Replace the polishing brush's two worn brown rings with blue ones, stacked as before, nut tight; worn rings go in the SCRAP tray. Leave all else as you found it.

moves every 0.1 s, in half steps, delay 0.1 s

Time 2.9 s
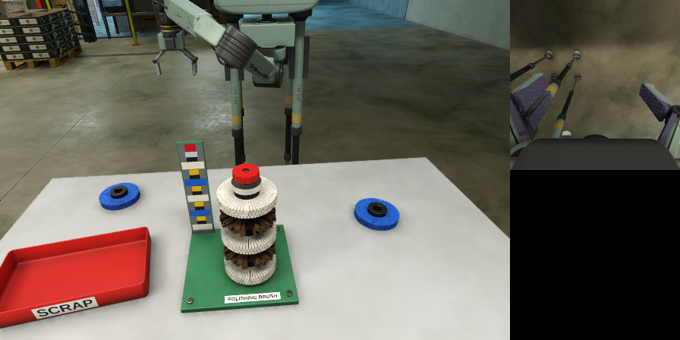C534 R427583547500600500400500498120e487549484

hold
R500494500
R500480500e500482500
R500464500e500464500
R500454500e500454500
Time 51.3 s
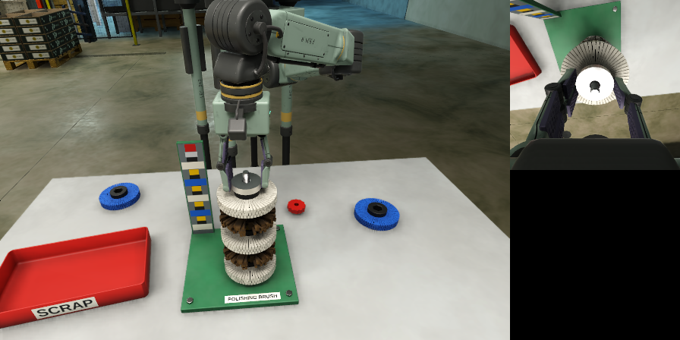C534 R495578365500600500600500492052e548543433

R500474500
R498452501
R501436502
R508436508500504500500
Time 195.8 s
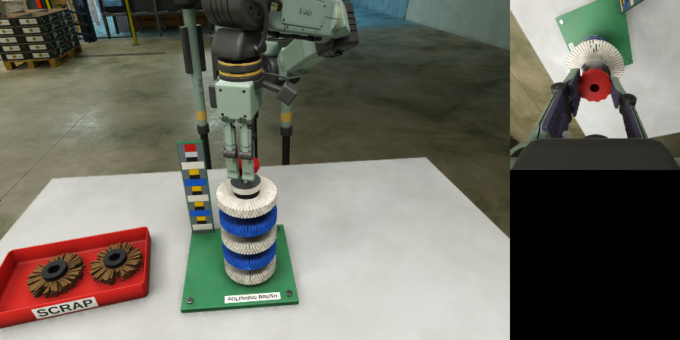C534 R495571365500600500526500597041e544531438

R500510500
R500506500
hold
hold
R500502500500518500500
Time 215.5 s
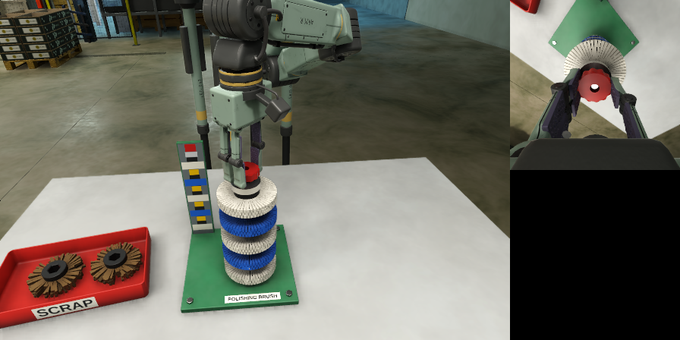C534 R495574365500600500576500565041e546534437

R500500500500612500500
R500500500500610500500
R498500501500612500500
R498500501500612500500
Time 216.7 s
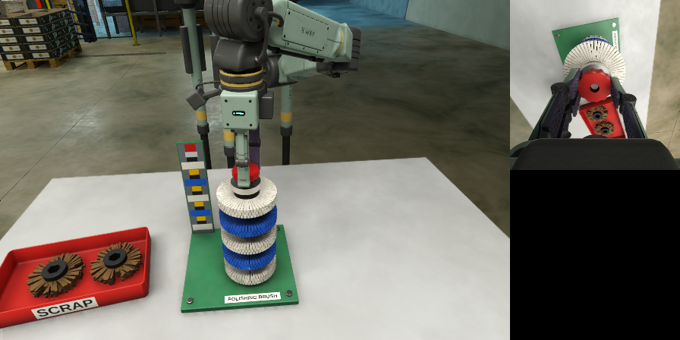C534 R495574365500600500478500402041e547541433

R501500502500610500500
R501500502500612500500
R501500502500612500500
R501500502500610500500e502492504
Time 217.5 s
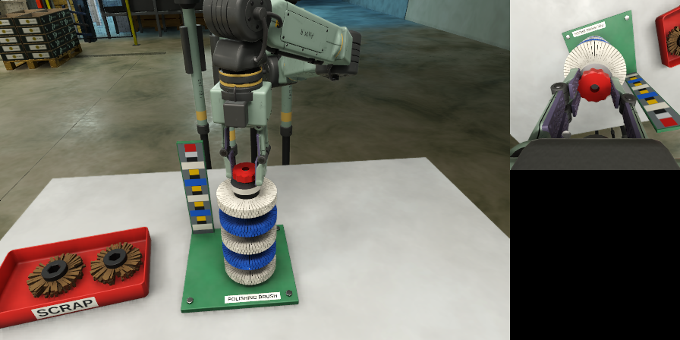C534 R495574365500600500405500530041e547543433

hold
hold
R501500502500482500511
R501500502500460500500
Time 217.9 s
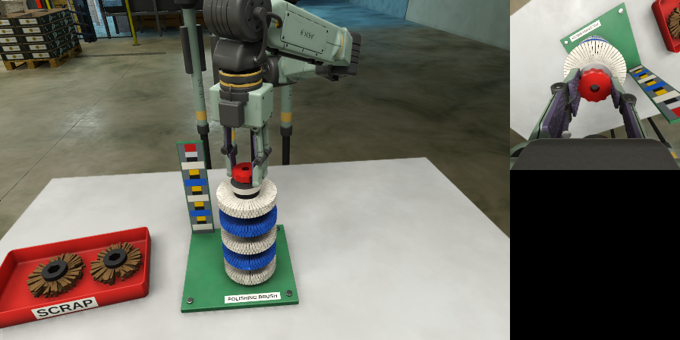C534 R495574365500600500408500540041e547543433

R500500500500430500500
R500500500500402500500
R500500500500390500500
R500500500500390500500
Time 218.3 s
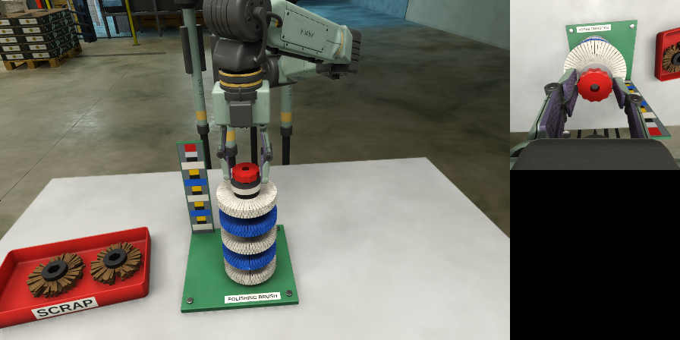C534 R495574365500600500400500491052e547542433

R500500500500390500500
R500500500500390500500
R502500499500388500500
R502500499500388500500
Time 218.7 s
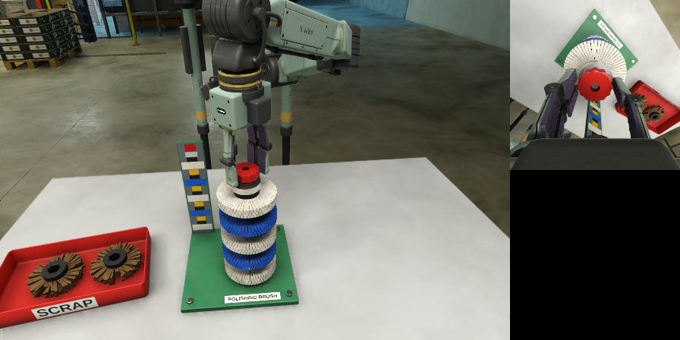C534 R495574365500600500440500420052e546540434

R500498500498390501500
R500498500498388501500
R500500500501390502500
R500500500501388502500
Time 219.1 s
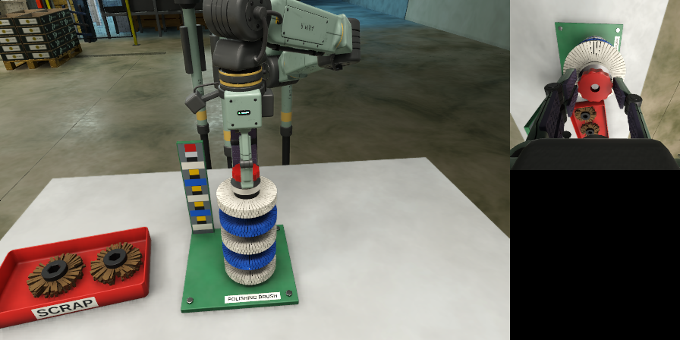C534 R495574365500600500518500402052e547537435

R500500500500390500500
R498500501500390500500
R498500501500388500500
R500500500500388500500
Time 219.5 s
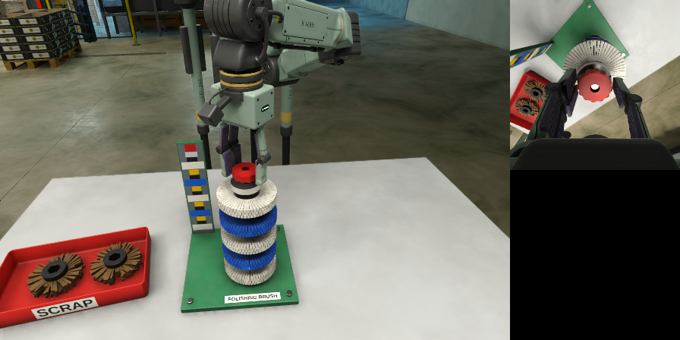C534 R495574365500600500585500448052e546535436

R500500500500390500500
R500500500500388500500
R500500500500390500500e499496503
R500500500500388500500
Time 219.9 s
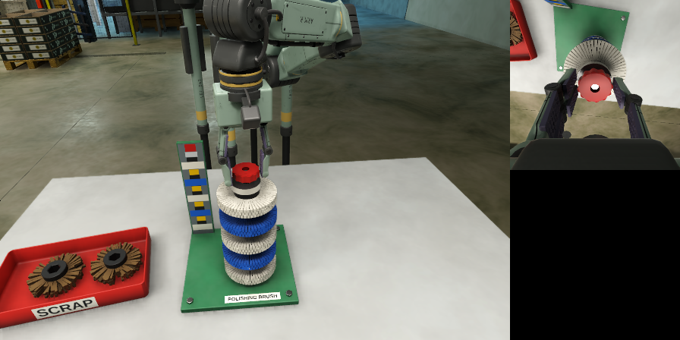C534 R495574365500600500596500528052e546531438

R500500500500388500500
R500500500500388500500e501504497
R500500500500390500500
R502502499500390500500
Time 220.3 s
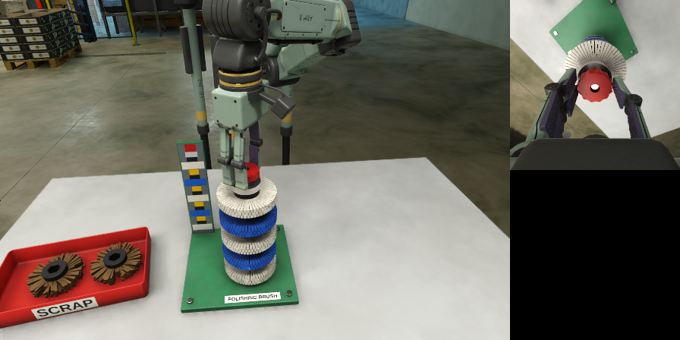C534 R495574365500600500543500591052e545531438

R500500500500388500500
R498498501500398500460
R500500500500452500460
R502500499500514500460
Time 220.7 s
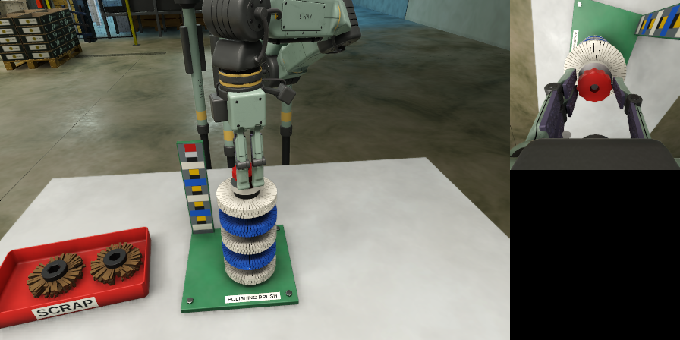C534 R495574365500600500465500594052e545529439

R500500500500566500460
R500500500500596500490
R500500500500610500490
R500500500500612500490
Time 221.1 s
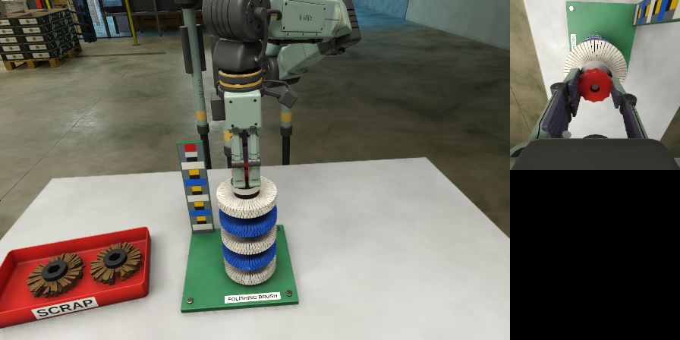C534 R495574365500600500502500600042e545530438

R500500500500610500500
R500500500500612500500
R500500500500610500500
R500500500500610500500
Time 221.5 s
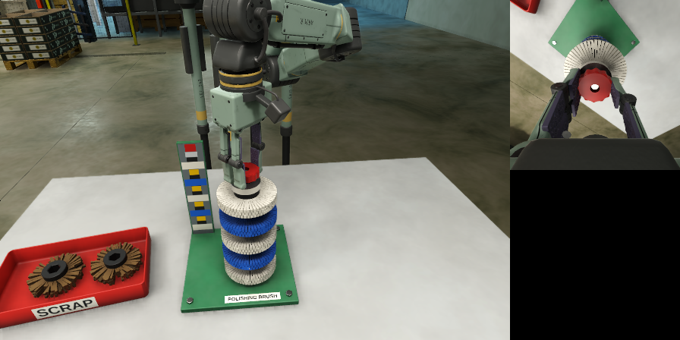C534 R495574365500600500576500565041e546534437

R500500500500610500500
R500500500500610500500
R500500500500612500500
R500500500500610500500
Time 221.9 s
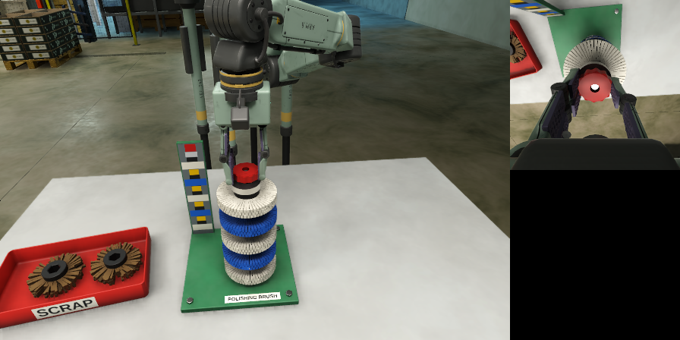C534 R495574365500600500599500487041e547537435

R500500500500610500500
R500500500500610500500
R500500500499610498500
R500500500499612498500
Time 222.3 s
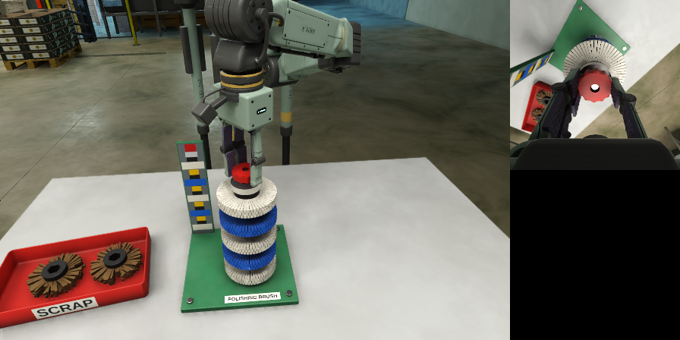C534 R495574365499600500558500418041e547539434

R500500500499610498500
R500500500499612498500
R500500500500612500500
R500500500500610500500
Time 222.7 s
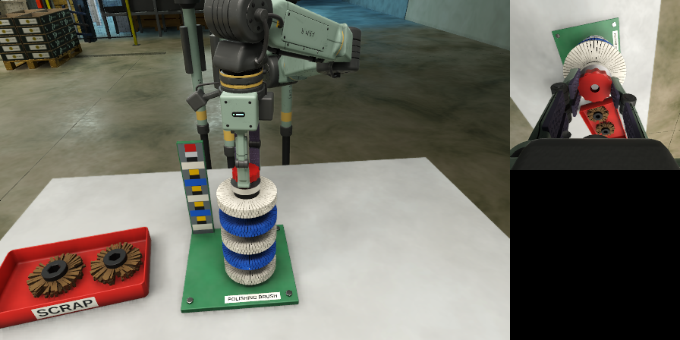C534 R495574365500600500478500403041e547541433

R500500500500612500500
R500500500498612501500
R500500500498612501500
R500500500500612500500e502494504
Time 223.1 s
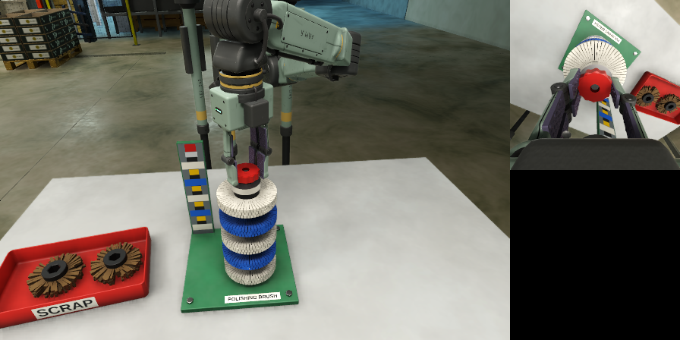C534 R495574365500600500413500451041e546543433

R500500500500612500500
R500500500500604500500
R500500500500564500500
hold
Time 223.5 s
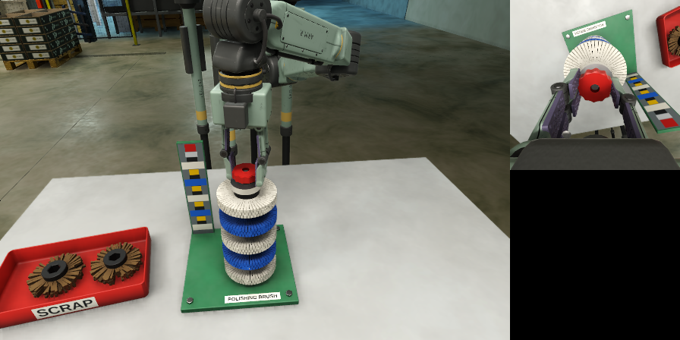C534 R495574365500600500405500530041e546543433

hold
hold
R500500500500484500511
R500500500500460500500
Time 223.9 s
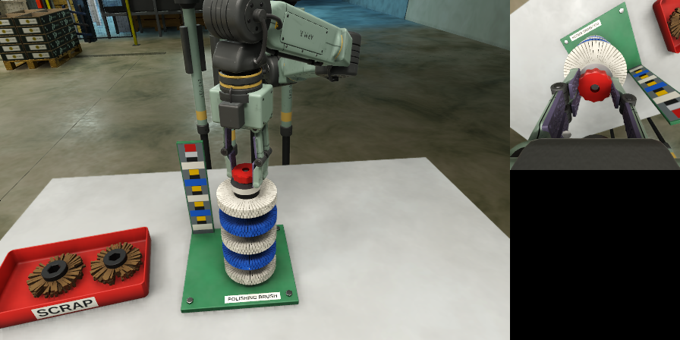C534 R495574365500600500408500539041e546543433

R500500500498430501500
R500500500498404501500
R501500502500392500500
R500498500501390502500
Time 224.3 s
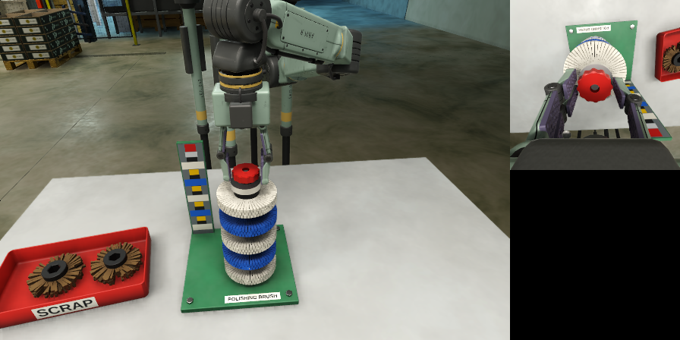C534 R495574365500600500400500491052e547542433

R500498500501390502500
R500500500500388500500
R500500500500388500500
R500500500500390500500
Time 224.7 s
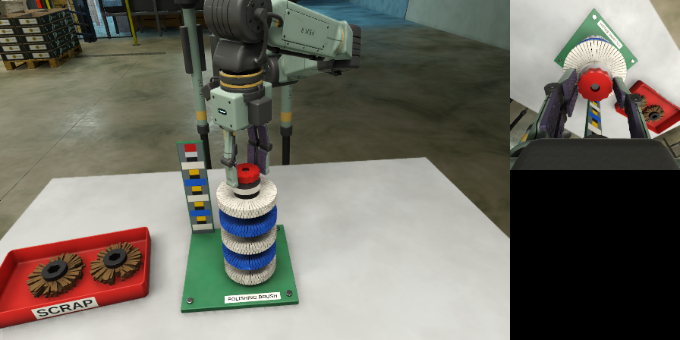C534 R495574365500600500440500420052e547540434

R500500500500388500500
R500500500500390500500
R500500500500390500500
R500500500500390500500
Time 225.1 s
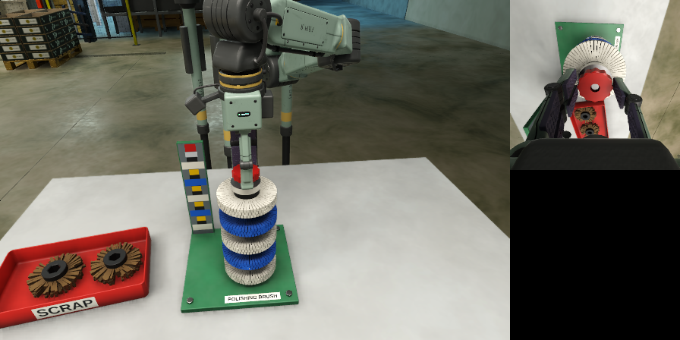C534 R495574365500600500519500402052e547538435

R500500500500388500500
R500500500500390500500
R500500500500388500500
R500498500498388501500
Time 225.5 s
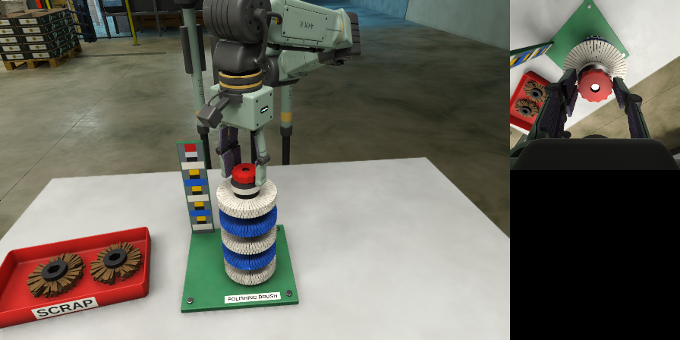C534 R495574365500600500585500448052e546535436

R500500500498390501500
R500500500500390500500
R500500500500388500500e498496501
R500500500500388500500
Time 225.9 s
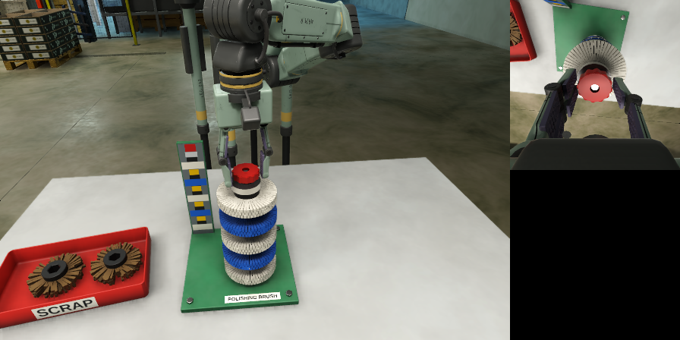C534 R495574365500600500596500528052e546532437

R500502500501390502500
R500500500500388500500e500504500
R500498500500388500500
R500500500500390500500
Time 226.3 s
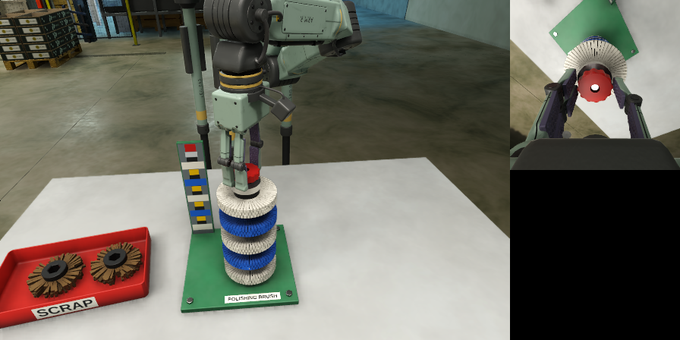C534 R495574365500600500543500590052e546531438

R500500500500392500500
R500500500500400500460
R500500500500450500460
R500500500500514500460
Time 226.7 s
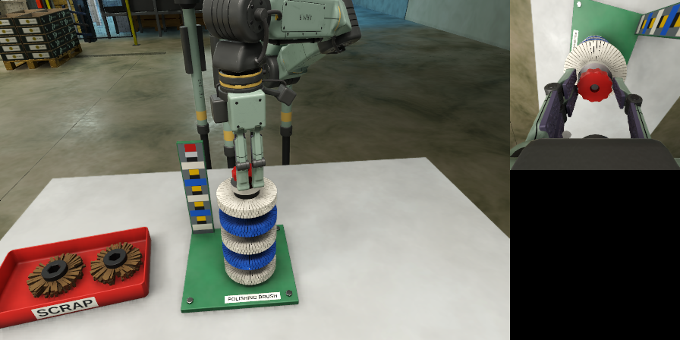C534 R495574365500600500466500594052e545529439

R500500500500566500460
R500500500500598500460
R500500500500608500490
R500500500500610500490
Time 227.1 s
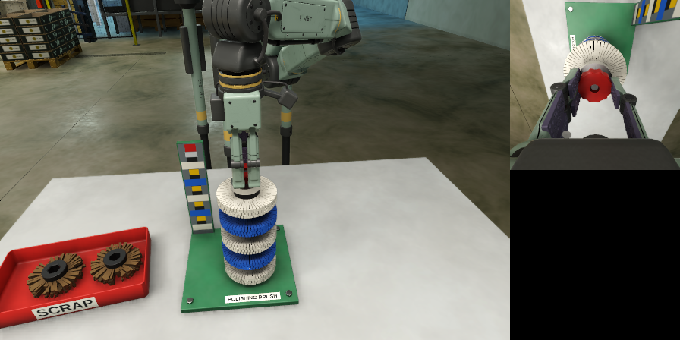C534 R495574365500600500504500600042e545530438

R500500500500610500490
R500500500500610500500
R500500500500612500500
R500500500500612500500
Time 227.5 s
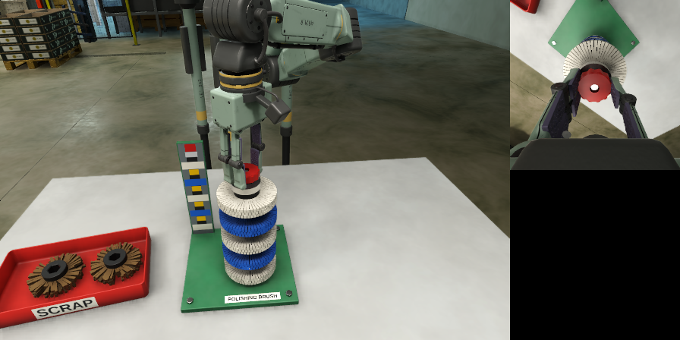C534 R495574365500600500576500565041e547534437

R500500500500612500500
R500500500500612500500
R498500501500612500500
R498500501500610500500
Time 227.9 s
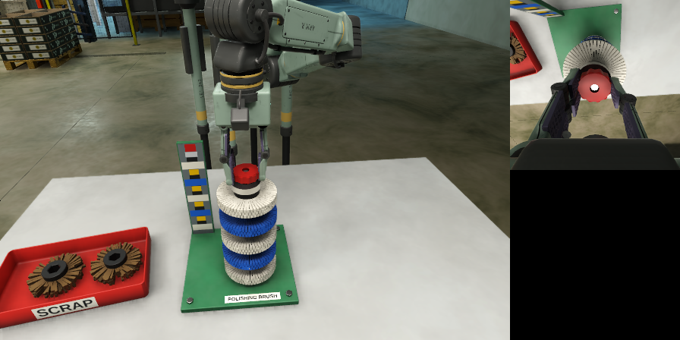C534 R495574365500600500599500486041e547537435

R498500501500612500500
R498500501500612500500
R498500501500608500500
R498500501499612498500
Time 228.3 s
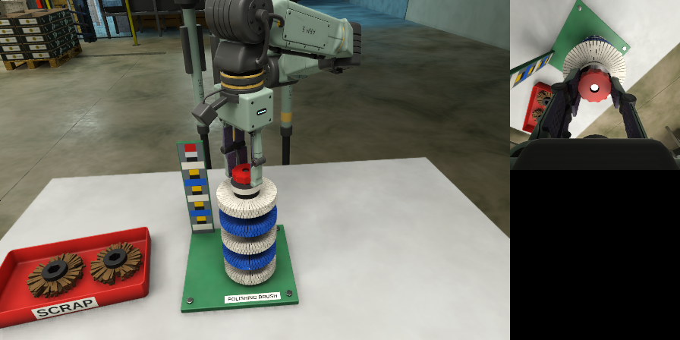C534 R495575365500600500557500418041e547540434

R498500501499614498500
R499500503500610500500
R499500503500610500500
R499500503500612500500
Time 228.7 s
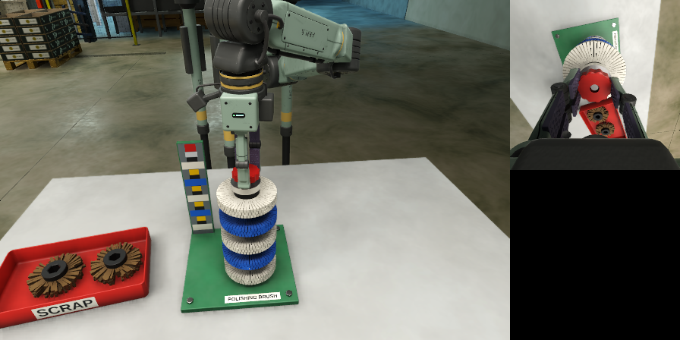C534 R495575365500600500478500402041e547542433

R499500503500612500500
R499500503500612500500
R499500503500612500500
R501500502500612500500e503494503
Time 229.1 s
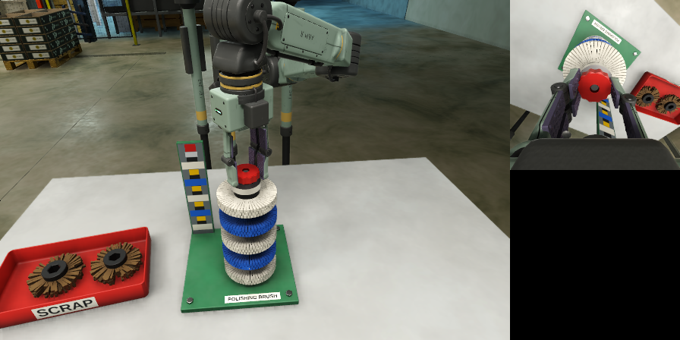C534 R495575365500600500413500451041e546543433

R501500502500610500500
R501500502500604500500
R501500502500568500500
hold
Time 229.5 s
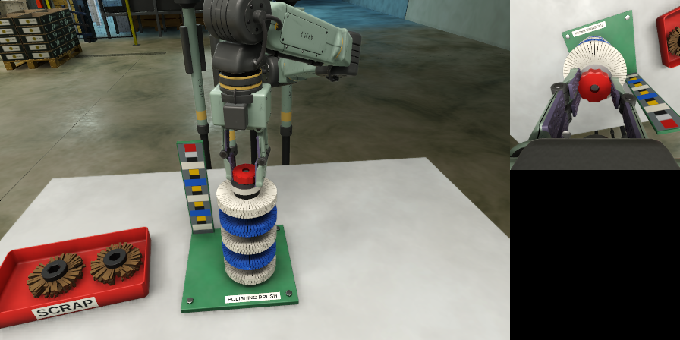C534 R495575365500600500405500530041e547543433

hold
R501500502500502500500
R501500502500502500540
R501498502500502500540
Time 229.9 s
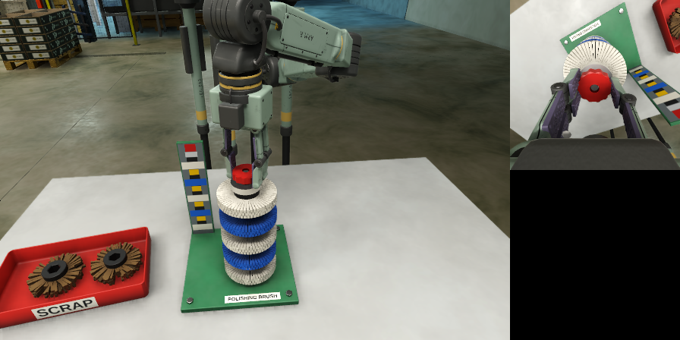C534 R495575365500600500408500539041e547543433

R501496502500502500540
R500490500500500500540
R500484500500500500540
R500470500500500500540
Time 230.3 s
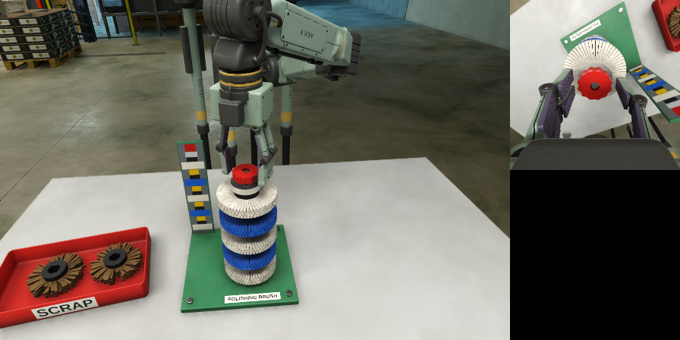C534 R495573365500600500408500540066e546543433

R501456502500500500540
R499446509500500500540
R502444521500500500532
R505462548
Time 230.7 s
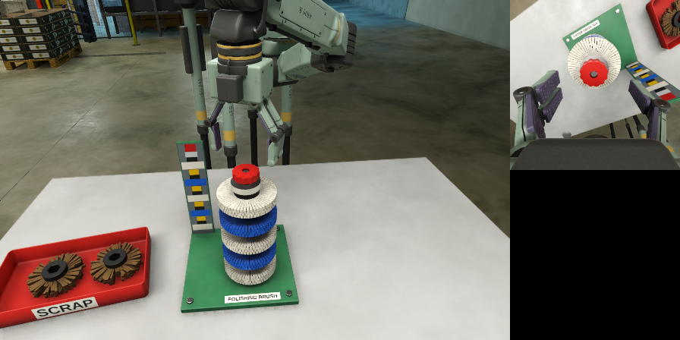C534 R495563367500600500408500540101e544538434

R508484570
R507496584
R507500588
R507500584
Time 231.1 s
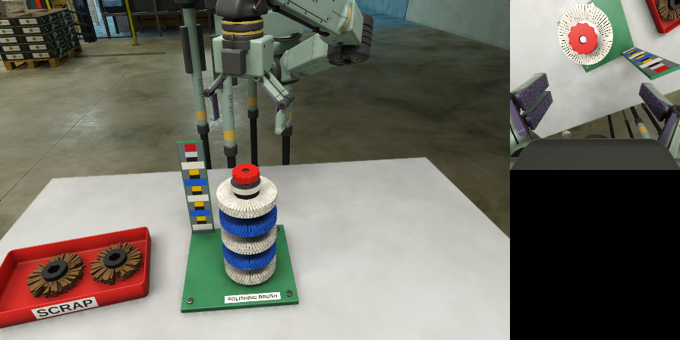C534 R496559382500600499408501540120e554536438

R507502575
R505502554
R502502536
R501502517
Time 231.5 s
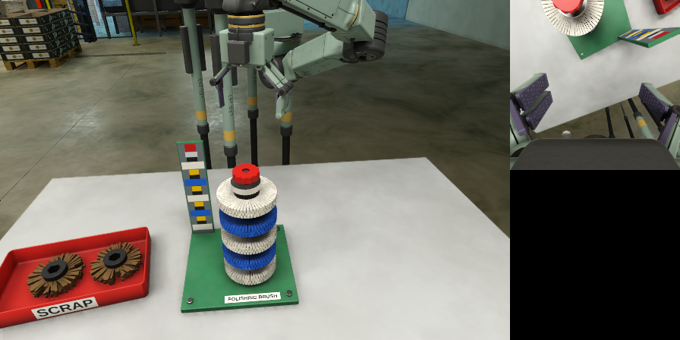C534 R497559396500600499408501540120e564536443

hold
hold
hold
hold
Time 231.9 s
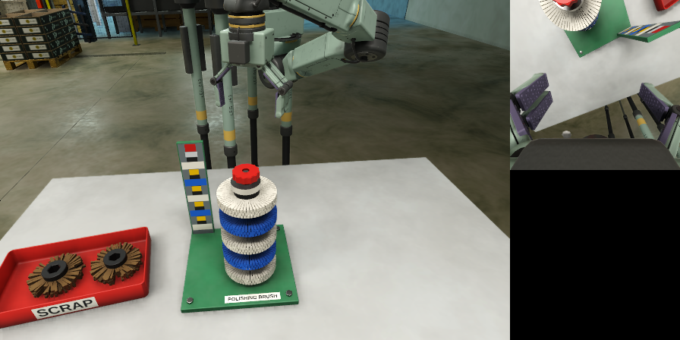C534 R497560398500600500408500540120e565536444

hold
hold
hold
hold
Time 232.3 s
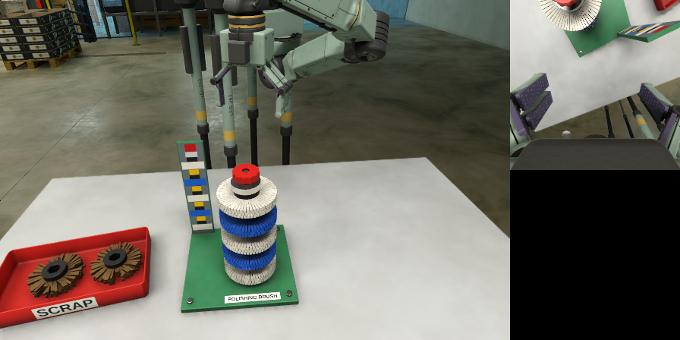C534 R497560398500600500408500540120e565536444

hold
hold
hold
hold
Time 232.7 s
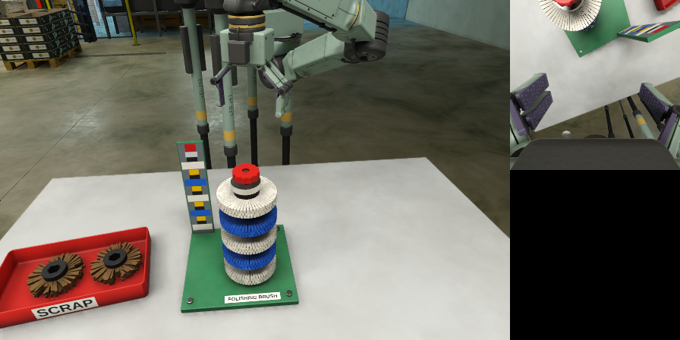C534 R497560398500600500408500540120e565536444

done
